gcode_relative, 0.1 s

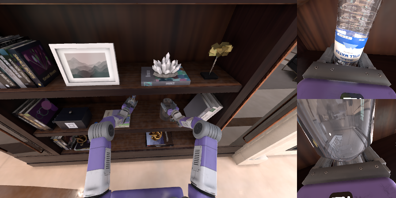R 733 -200 233, 93 36 0, -36 93 0, 85. L 769 105 243, 93 -37 0, 34 86 37, 66. Camera 54 -4 907, 74 -3 -67, -5 -100 0

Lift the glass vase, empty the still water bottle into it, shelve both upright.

T1 G91 G1 X-3.8 Y10.8 Z0.0 A0.0 B-0.4 C0.8 S75.4
T2 G91 G1 X3.3 Y-22.5 Z3.5 A3.0 B-1.5 C-2.1 S60.0
